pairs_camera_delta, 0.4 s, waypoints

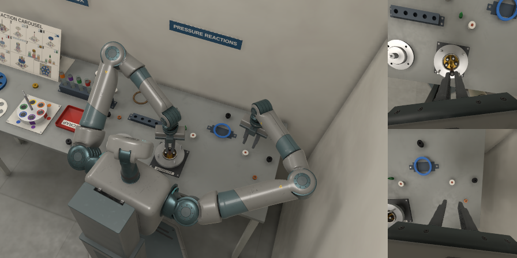R 258 65 1698, -7 56 82, 87 44 -23, 36. L -112 95 1710, -6 56 83, 100 5 4, 14. Base. Camera 1623, 6 -56 -83

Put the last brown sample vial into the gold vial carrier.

R: position x=+0 y=+0 z=+0 | L: position x=-1 y=+6 z=+12 grip=-5 | base forward=+0 left=+0 turn_left=+0.0
